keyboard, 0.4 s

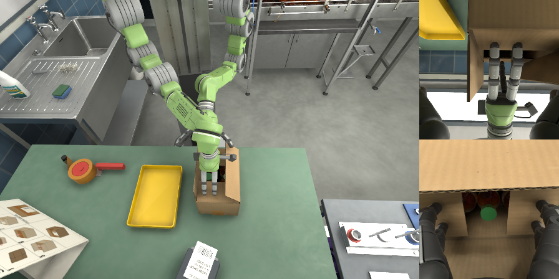R -31 736 363, 0 100 -1, -6 -1 -100, 126, tips 18 -78 144, 18 78 144, -18 78 144, -18 -78 144. L -53 690 444, -6 50 -86, 100 -1 -7, 126, tips 18 102 127, 18 -102 129, -18 -103 128, -18 103 128. Base. Camera 897, -4 82 58, 100 5 0

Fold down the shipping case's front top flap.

R> a1 r11 s5 index 0 2 0 middle 0 -1 1 ring 0 -2 -1 L> a7 f24
